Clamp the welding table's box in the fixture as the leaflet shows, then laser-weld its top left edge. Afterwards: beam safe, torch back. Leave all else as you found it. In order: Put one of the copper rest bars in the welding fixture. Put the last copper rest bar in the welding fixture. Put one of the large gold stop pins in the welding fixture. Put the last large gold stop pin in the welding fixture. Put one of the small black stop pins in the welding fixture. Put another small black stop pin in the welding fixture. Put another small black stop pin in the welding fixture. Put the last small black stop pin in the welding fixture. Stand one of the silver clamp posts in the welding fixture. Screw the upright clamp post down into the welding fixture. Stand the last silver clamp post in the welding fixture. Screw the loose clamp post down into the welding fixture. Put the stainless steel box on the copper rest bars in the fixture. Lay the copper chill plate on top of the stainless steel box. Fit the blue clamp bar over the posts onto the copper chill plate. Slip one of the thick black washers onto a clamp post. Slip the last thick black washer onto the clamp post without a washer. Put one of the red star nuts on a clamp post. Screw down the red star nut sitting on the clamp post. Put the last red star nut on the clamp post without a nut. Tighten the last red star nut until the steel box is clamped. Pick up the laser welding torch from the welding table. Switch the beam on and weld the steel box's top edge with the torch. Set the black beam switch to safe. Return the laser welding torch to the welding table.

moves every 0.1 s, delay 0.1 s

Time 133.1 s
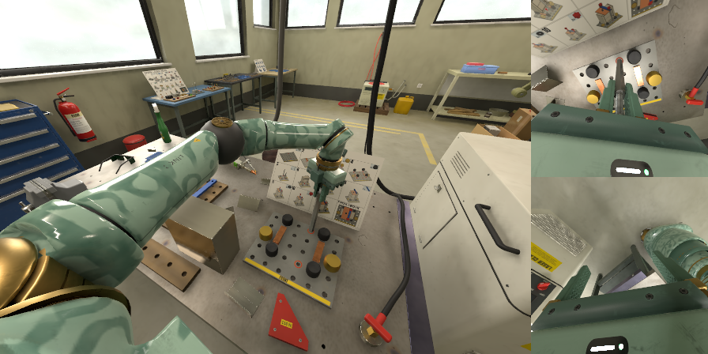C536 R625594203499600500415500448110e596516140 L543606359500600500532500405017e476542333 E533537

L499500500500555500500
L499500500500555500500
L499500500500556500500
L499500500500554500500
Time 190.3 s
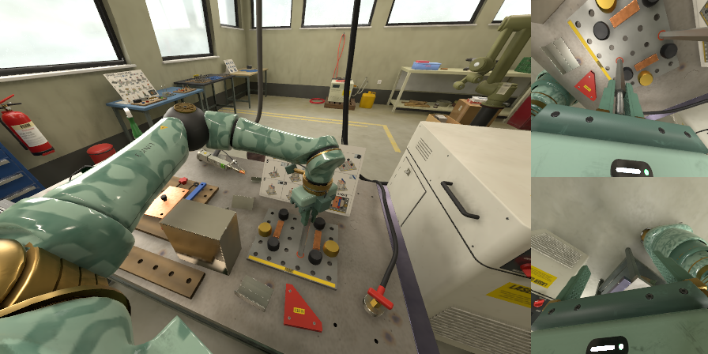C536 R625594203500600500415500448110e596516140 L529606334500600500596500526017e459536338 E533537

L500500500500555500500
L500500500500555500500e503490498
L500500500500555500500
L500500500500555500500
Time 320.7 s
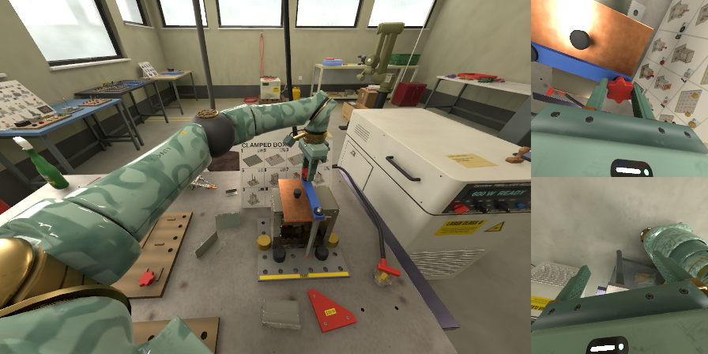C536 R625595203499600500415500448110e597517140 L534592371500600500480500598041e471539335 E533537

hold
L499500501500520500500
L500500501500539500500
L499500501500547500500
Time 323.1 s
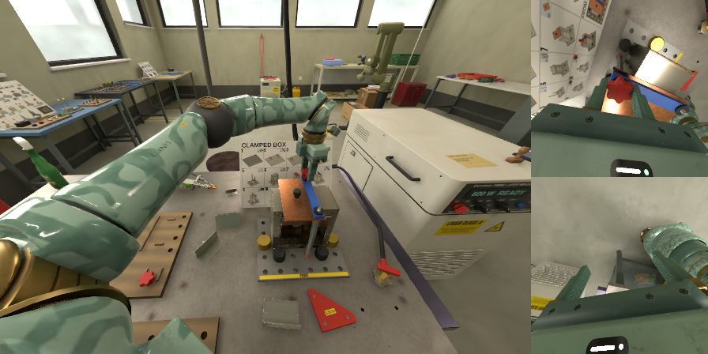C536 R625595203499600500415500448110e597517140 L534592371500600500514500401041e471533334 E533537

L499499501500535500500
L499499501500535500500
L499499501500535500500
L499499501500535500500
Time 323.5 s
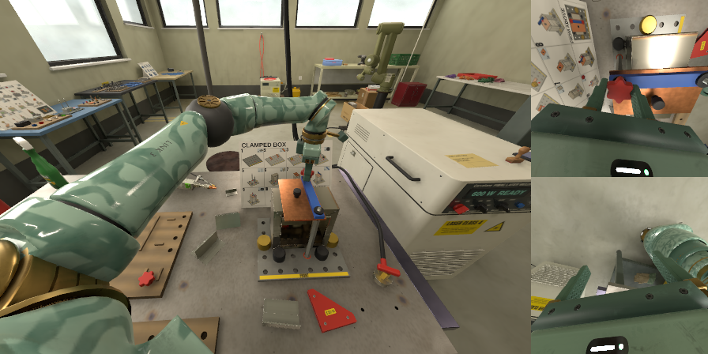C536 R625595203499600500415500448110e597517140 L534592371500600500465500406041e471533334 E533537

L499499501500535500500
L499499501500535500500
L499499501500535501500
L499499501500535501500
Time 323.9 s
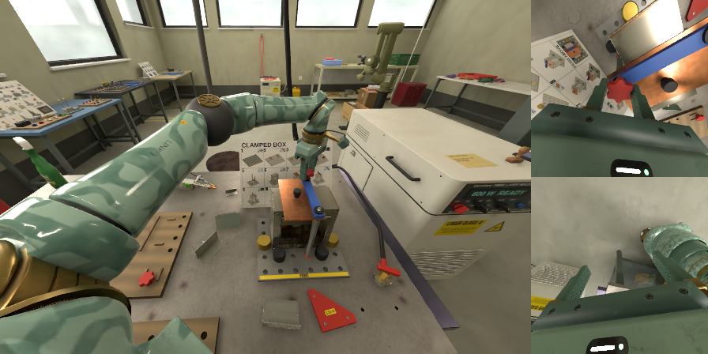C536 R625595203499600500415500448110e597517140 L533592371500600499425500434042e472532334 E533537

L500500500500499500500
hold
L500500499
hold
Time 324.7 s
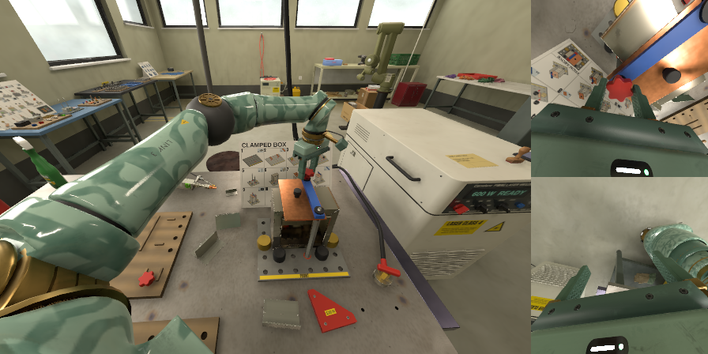C537 R625595203499600500415500448110e597517140 L533592372500600500413500451044e472532334 E533537

L500500499500514500509
L499499499
L499498499500501500500
L499499500500493500500
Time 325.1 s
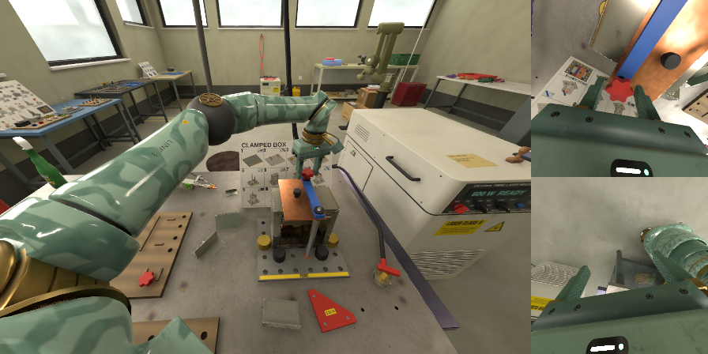C537 R625595203499600500415500448110e597517140 L533592371500600500406500467054e472531334 E533537

L500498500500486500500
L500489500500489500500
L498478499500495500506
L488472496500491500500
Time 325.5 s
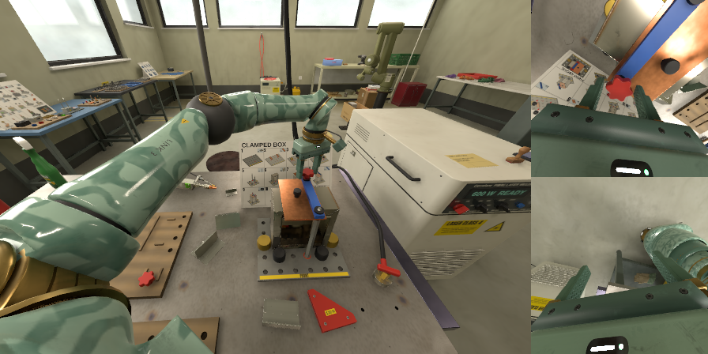C537 R625595203499600500415500448110e597517140 L533589371500600499411500454055e472529333 E533537

L475474492500483500500
L461487488500475500500
L452504484500470500500
L448519481500469500500
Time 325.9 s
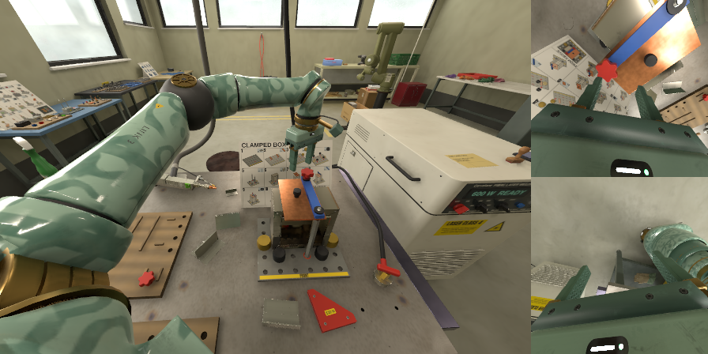C536 R625595203499600500415500448110e597517140 L521582368500600500427500431060e453524336 E533537

L447528480499472500500
L447534480499476500500
L449537481499478500500
L450539480499475500500
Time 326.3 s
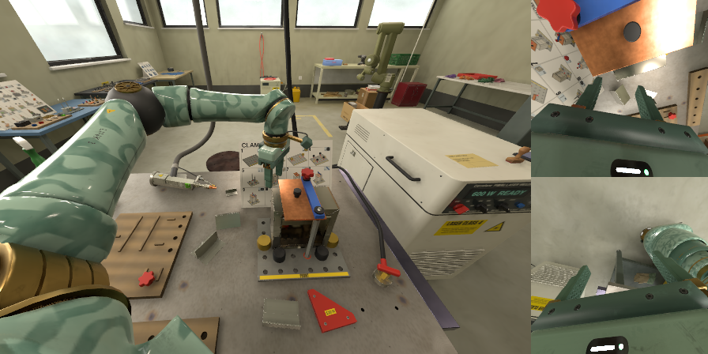C536 R625595203499600500415500448110e597517140 L500594360500600500459500409060e429531336 E533537

L452537480499471500500
L450535478500468500500
L449533476500467500500
L447530473499468500500
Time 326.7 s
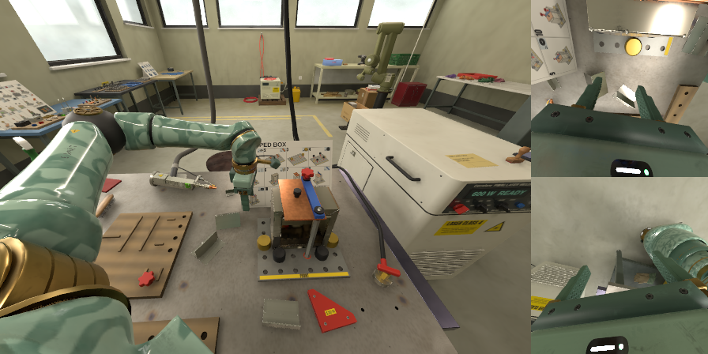C537 R625595203499600500415500448110e597517140 L479609351501600500501500400060e408540329 E533537

L447528472499469500500
L447525471500471501500
L446523471500472501500
L446522470500473500500
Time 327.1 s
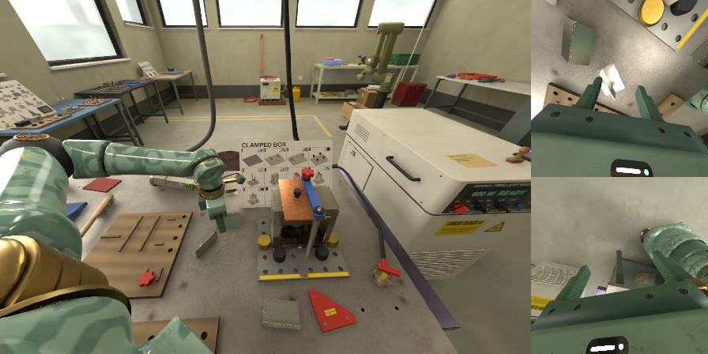C537 R625595203499600500415500448110e597517140 L457621340501600500544500410060e388547313 E533537

L446520469500475500500
L445518467499476500500e466506441
L446517467499476500500e471506436
L446516467500477501500e477504433
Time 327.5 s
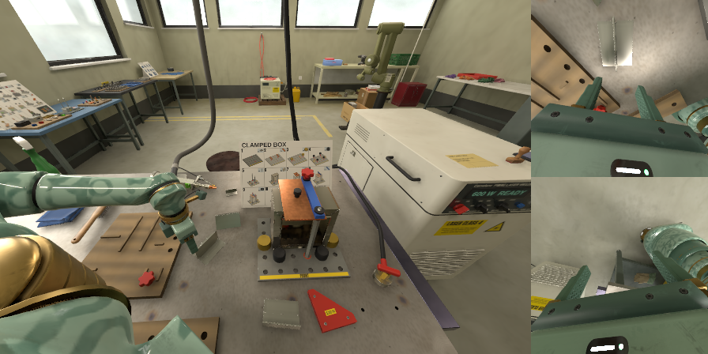C536 R625595203499600500415500448110e597517140 L434629327501600500574499432060e373549288 E533537

L447514467500478501500e484500433
L452512470500481501500e490497439
L461509476500485500500e497498452
L477505486499491500500
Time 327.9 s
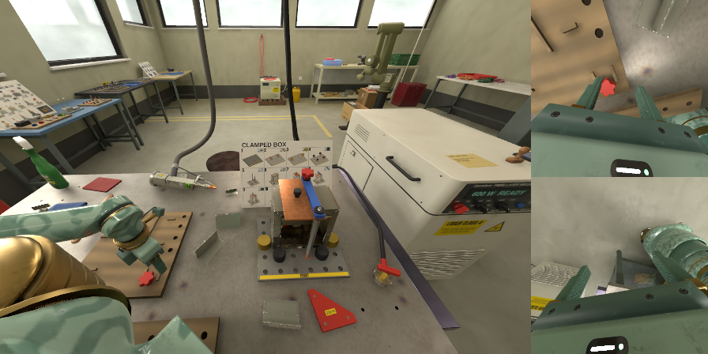C536 R625595203500600500415500448110e597517140 L413635314501600501590500457060e369549262 E533537

L491502495
hold
L500500500500500501500
hold
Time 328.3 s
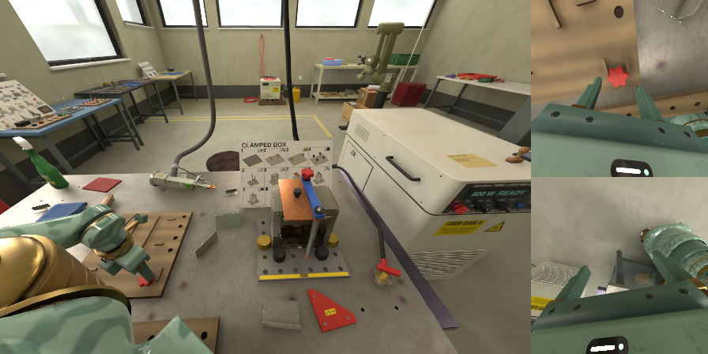C537 R625595203500600500415500448110e597517140 L409636311501600500593499462060e369549260 E533537

hold
L499512501500501500500
L497524502500503500500
L497527502
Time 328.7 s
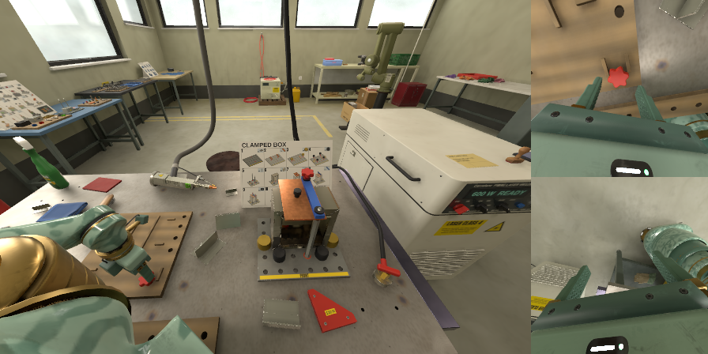C536 R625595203500600500415500448110e597517140 L408639312500600500592500461060e369550263 E533537

L499523500e501502516
L500514499e500496513
Le501495510
hold
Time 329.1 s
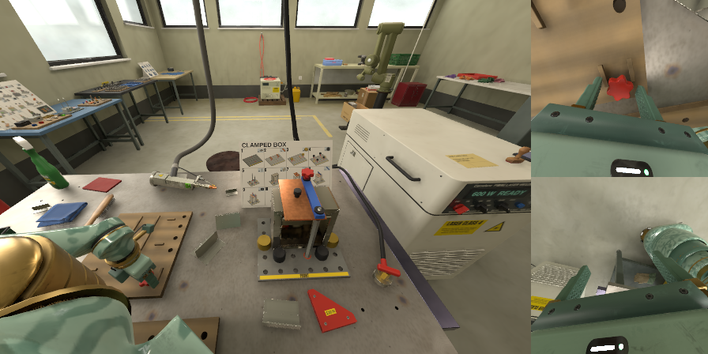C536 R625595203500600500415500448110e597517140 L408648312500600500592500460060e369550268 E533537

hold
hold
L500500500500500500470
hold
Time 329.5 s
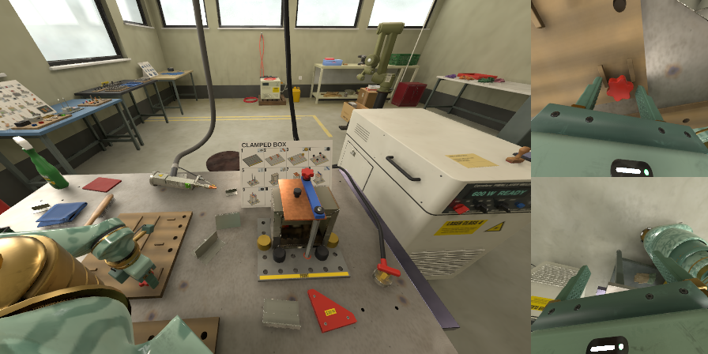C536 R625595203500600500415500448110e597517140 L408647312500600500592500460049e369550268 E533537

Le500496504
hold
hold
hold
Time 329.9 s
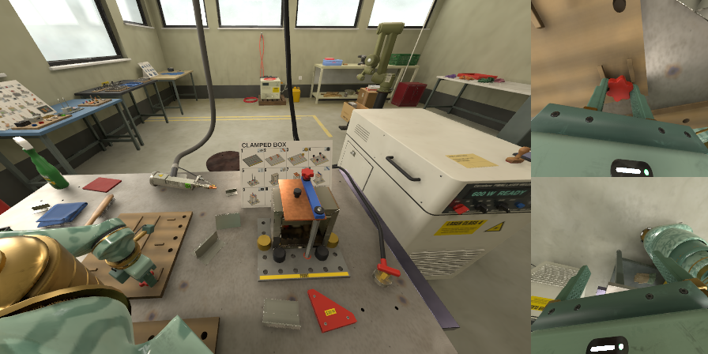C536 R625595203500600500415500448110e597517140 L408648312500600500592500460039e369549269 E533537

L500494500
L502488501500499500500
L514482508500493500500
L528479517500485500500
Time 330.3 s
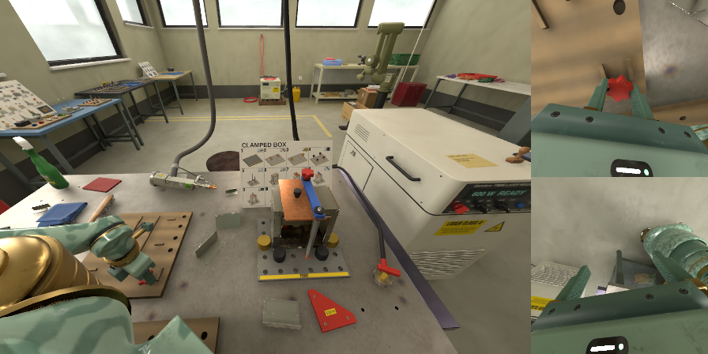C536 R625595203500600500415500448110e597517140 L410643313500600500593500464039e369548269 E533537

L542478523500477500500e507505538
L552478525500472500500e511501552
L556477522500472500500e517500557
L557474518500473500500
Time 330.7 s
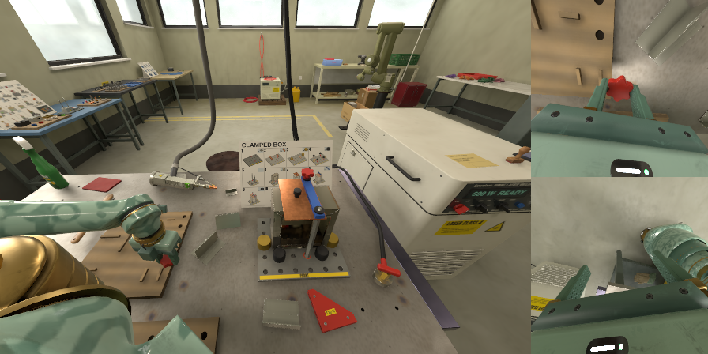C537 R625595203500600500415500448110e597517140 L430634323500600500600500500039e374549289 E533537

L557471514500474499500
L556470512500476499500
L555468510500477500500
L554467508500478500500
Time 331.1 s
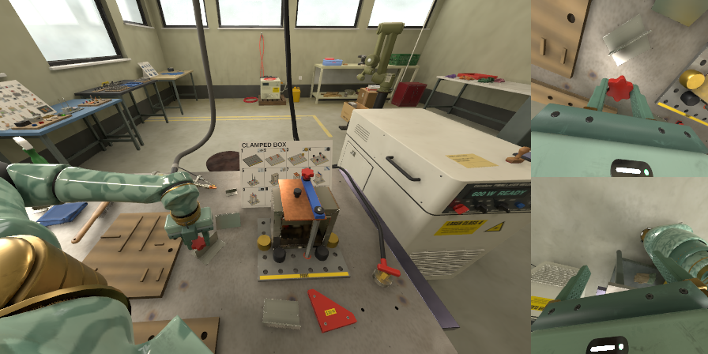C537 R625595203500600500415500448110e597517140 L454621328500600500594500535039e386547311 E533537

L555465507500479499500
L554465505500481499500
L555464504500482500500e548481535
L554465503500482500500e552480530
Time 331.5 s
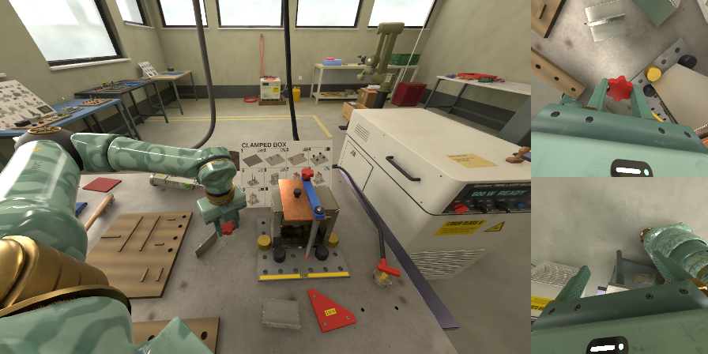C537 R625595203500600500415500448110e597517140 L477606330500600500580500561039e406541328 E533537

L554465503500482500500e551480524
L555466502500482499500
L556467502500481499500
L556471503500480499500
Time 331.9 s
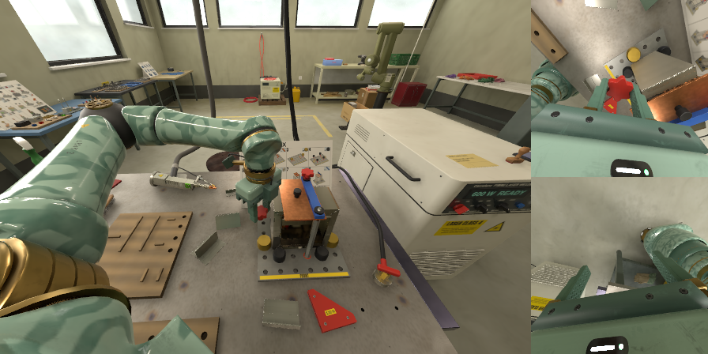C536 R625595203500600500415500448110e597517140 L501592331499600500560500580039e429533336 E533537

L558473504501477499500
L559477504501474499500
L558485504501471499500
L555494504500469499500
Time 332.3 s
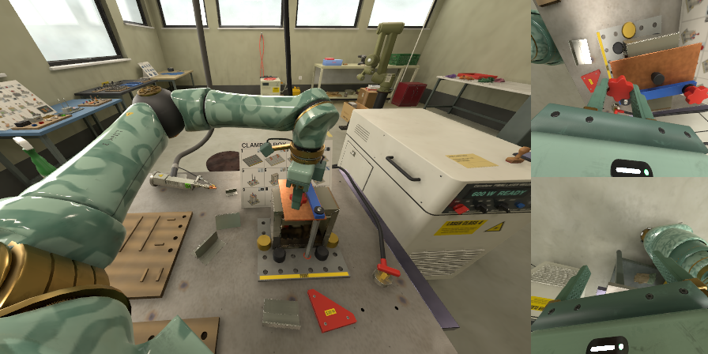C536 R625595203500600500415500448110e597517140 L525582333499600500526500596039e454529337 E533537

L545505505500474499500
L532513505501481499500
L516512503501489499500
L505505502
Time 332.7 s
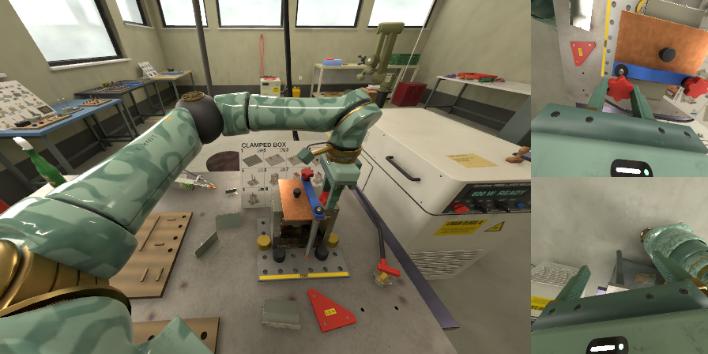C537 R625595203500600500415500448110e597517140 L540585334499600500497500600039e468532335 E533537

hold
hold
hold
hold
L499500500
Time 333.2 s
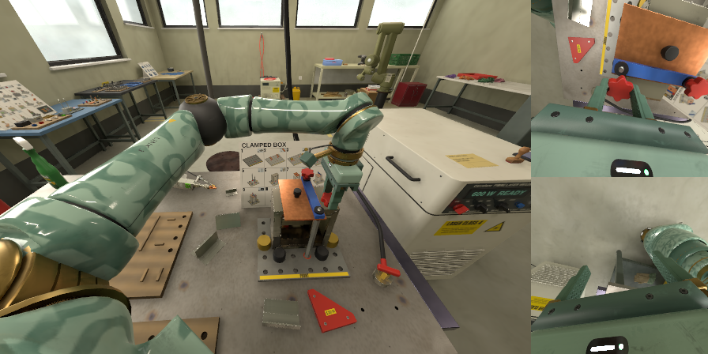C536 R625595203500600500415500448110e597517140 L540586334500600500497500600039e468532335 E533537

hold
L498500500
hold
hold
hold
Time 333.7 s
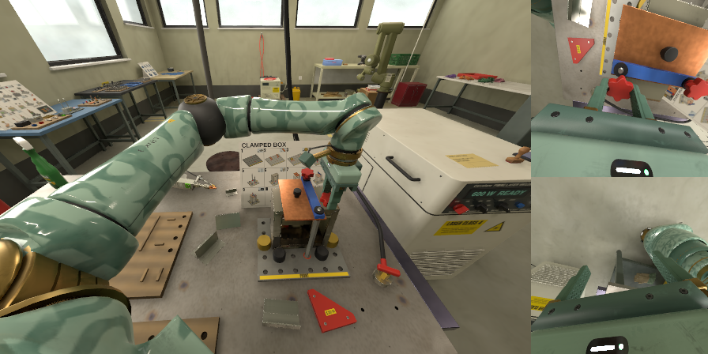C536 R625595203500600500415500448110e597517140 L540586334500600500497500600039e468533335 E533537

L499500499
L497501499
L495501499
L494501499
L494501499
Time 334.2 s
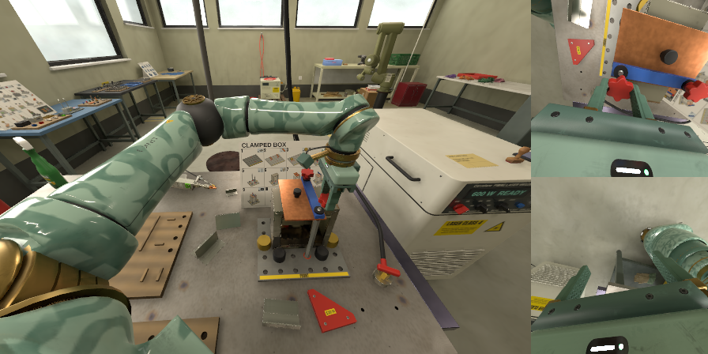C537 R625595203499600500415500448110e597517140 L538587334500600500497500600039e466533336 E533537

L494501499
L494501499
L494501499
L494501499
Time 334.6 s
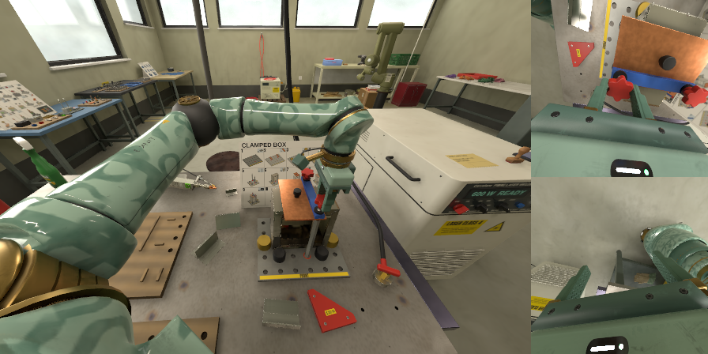C537 R625595203499600500415500448110e597517140 L536587334500600500497500600039e464533337 E533537

L495502500
L498502500
L500502500
L501503500
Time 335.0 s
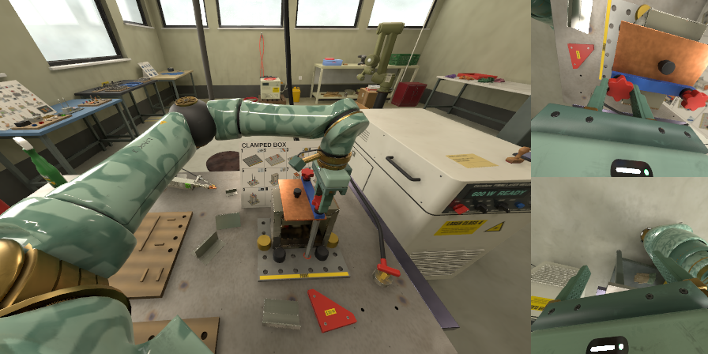C537 R625595203500600500415500448110e597517140 L535588334500600500497500600039e463534337 E533537

L500503500
L500503500
L500505500
L500500500
hold
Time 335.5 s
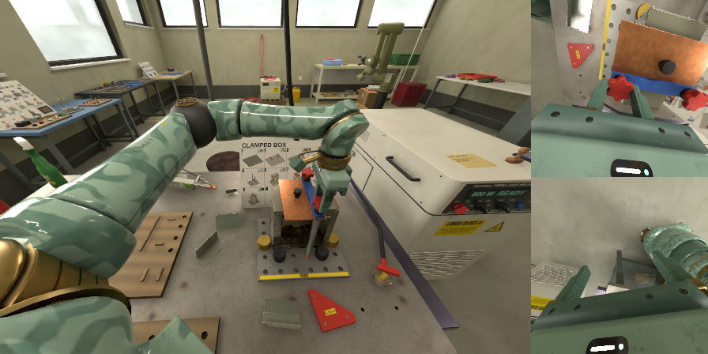C536 R625595203500600500415500448110e597517140 L535588334500600500497500600039e463534337 E533537

hold
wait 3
L499500499
L498502499
L497502499
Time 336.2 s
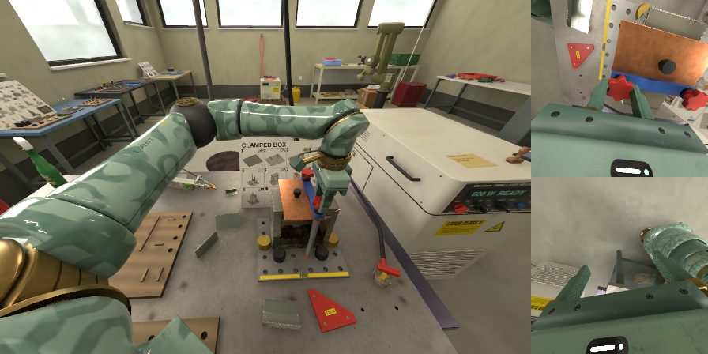C536 R625595203500600500415500448110e597517140 L535588334500600500497500600039e462534337 E533537

L497503500
hold
L499502500
hold
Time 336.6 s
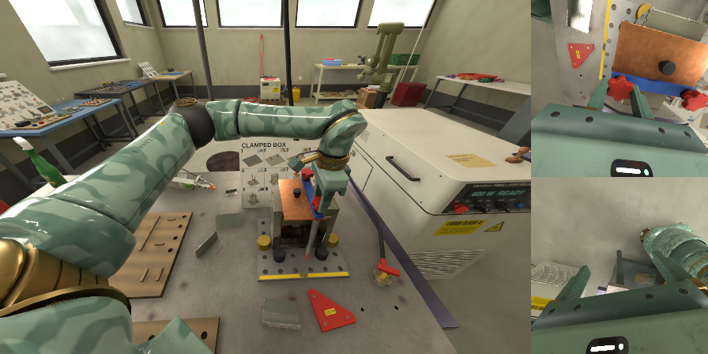C536 R625595203499600500415500448110e597517140 L534588334500600500497500600039e462534337 E533537

L500503500
L501503500
L502503500
L503503500
L503502500
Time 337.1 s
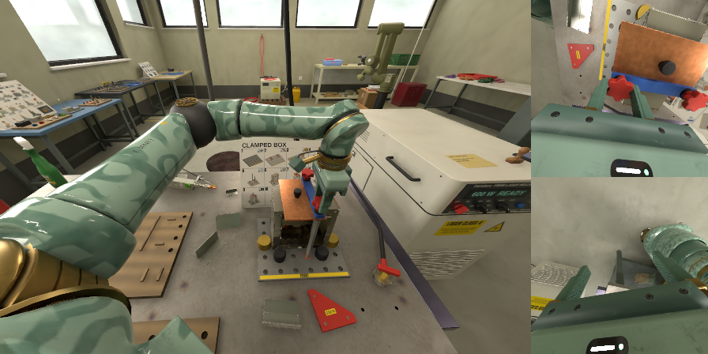C536 R625595203500600500415500448110e597517140 L535589334500600500497500600039e463534337 E533537

hold
L500500500
L499500500
L498501500
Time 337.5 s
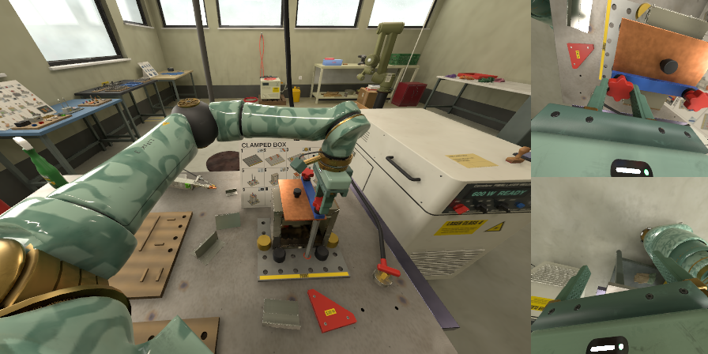C536 R625595203500600500415500448110e597517140 L535589334500600500497500600039e463535337 E533537

L498502500
hold
hold
L498501500500510501500
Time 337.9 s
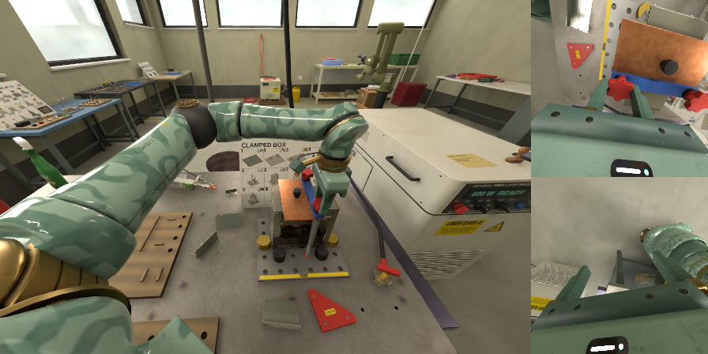C536 R625595203500600500415500448110e597517140 L535590334500600500497500600039e463535337 E533537

L498501500500531501500
L498501500500547500500
L499501500500554500500
L499501500500555501500
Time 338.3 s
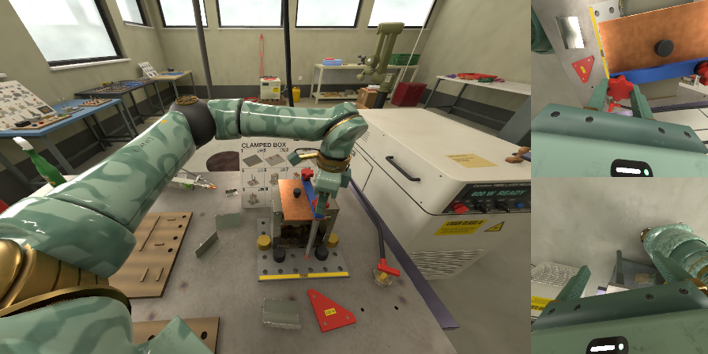C536 R625595203499600500415500448110e597517140 L535590334500600500553500585039e463533337 E533537

L498501500500555500500
L498502501500555500500
L499501501500555501500
L499501501500555500500
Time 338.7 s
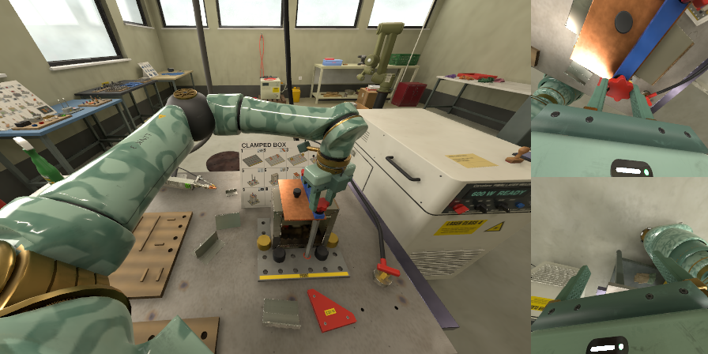C536 R625595203499600500415500448110e597517141 L535590334500600500598500522039e463530336 E533537

L499501501500555500500
L499501501501555500500
L499502501500555500500
L499501501500554500500
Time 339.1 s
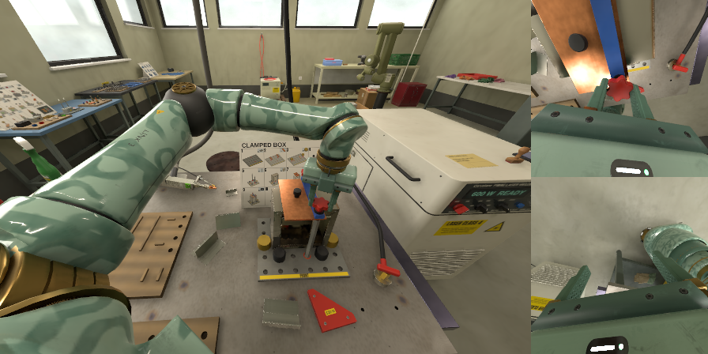C536 R625595203500600500415500448110e597517140 L535590334501600500583499445039e463527336 E533537

L499501501500554500500
L499501501500554500500
L499501500500555500500
L500501500500555500500
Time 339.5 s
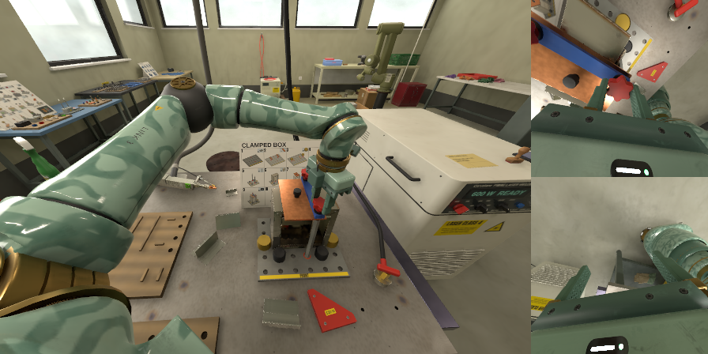C536 R625595203499600500415500448110e597517140 L535590334501600499519499402039e463525335 E533537

L500502500500555500500
L500501500500555500500
L499501500500554500500
L500501500500554500500
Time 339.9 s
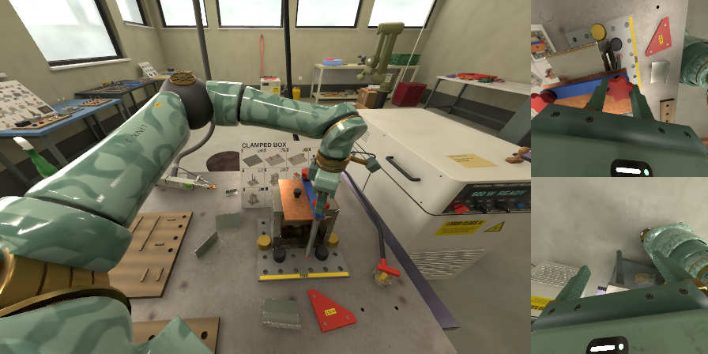C536 R625595203500600500415500448110e597517140 L535590334500600499443500418039e463523334 E533537

L499501500500555500500
L499501500500555500500
L499501500500554501500
L499501500500554501500
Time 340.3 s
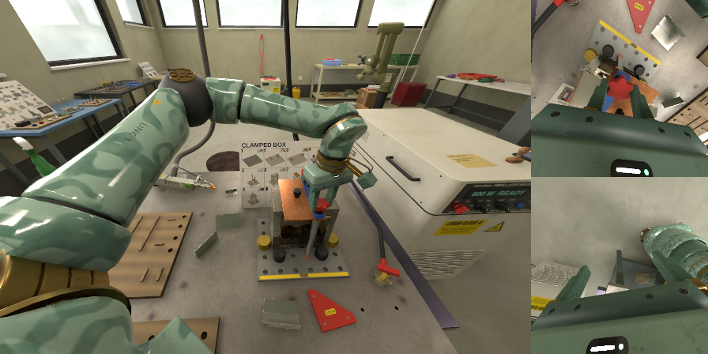C536 R625595203499600500415500448110e597517140 L535590334500600499401500484039e464522334 E533537

L499501500500554500500
L499501499500554501500
L499501499500555501500
L499501500500545500500
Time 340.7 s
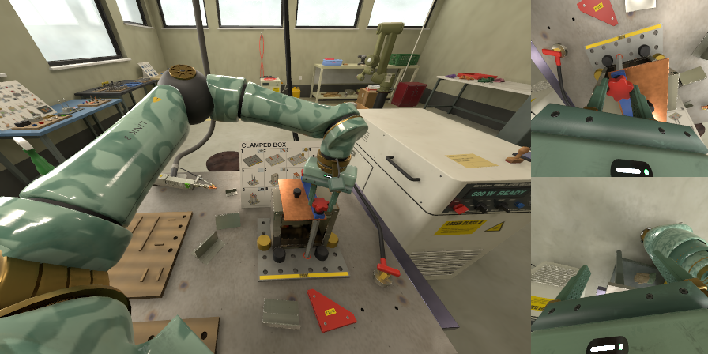C536 R625595203499600500415500448110e597517140 L535590334500600500419500559039e464521333 E533537

L499501500500524501500
L499501500500507501500
hold
hold
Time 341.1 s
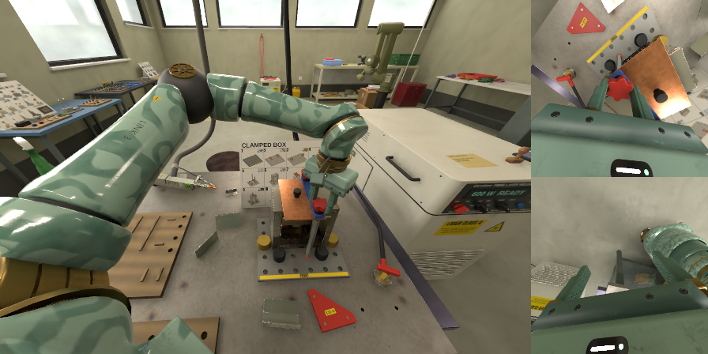C536 R625595203500600500415500448110e597517140 L535590334500600500434500575039e464521333 E533537

L498501500500501500500
L498501500500500500525
L499501500500493501500
L499501500500483501500
L500500499500470500500
